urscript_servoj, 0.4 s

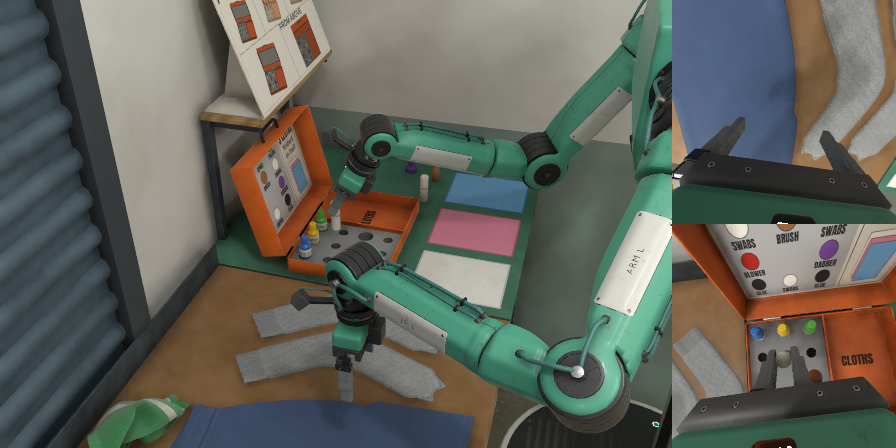R joints 32 -7 -26 77 -4 -83 24, 710 -21 136, 47 2 -88, 5 -100 1, 20. L joints 22 53 -31 99 56 -92 26, 522 419 115, 0 0 -100, 0 -100 0, 110. Torso joints 771. Base. Camera 251 1264 999, 28 -78 -55, -95 -32 -3
servoj([0.5521, -0.1212, -0.4502, 1.3498, -0.0666, -1.4493, 0.4134]) # right
rq_move(209) # right
servoj([0.3790, 0.9250, -0.5366, 1.7331, 0.9736, -1.5995, 0.4480]) # left
rq_move(0) # left
set_torso([0.771])
set_base([0.000, 0.000, 0.0000])

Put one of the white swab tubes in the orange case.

servoj([0.5699, -0.2133, -0.4898, 1.1969, -0.1550, -1.3721, 0.5282]) # right
rq_move(220) # right
servoj([0.3797, 0.9243, -0.5372, 1.7340, 0.9731, -1.6006, 0.4491]) # left
set_base([0.000, 0.000, 0.0004])
